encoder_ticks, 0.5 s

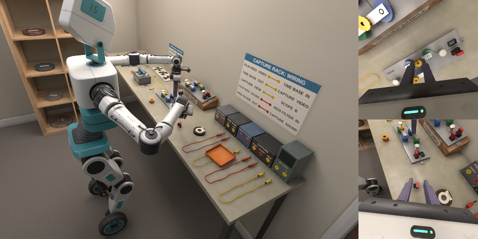R joints 55 73 -55 116 -85 56 -21, 478 -213 91, 35 55 -75, 84 -54 0, 37. L joints 87 8 -80 48 81 -95 -163, 602 91 68, -1 0 -100, -38 -92 0, 24. Torso joints 350. Base. Camera -96 -1124 818, 43 70 -57, 87 -49 7
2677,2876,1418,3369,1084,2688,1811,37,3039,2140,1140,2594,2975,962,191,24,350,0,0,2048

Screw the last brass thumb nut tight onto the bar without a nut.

2676,2876,1418,3369,1085,2688,1810,37,3041,2137,1141,2588,2975,960,187,34,350,0,0,2048
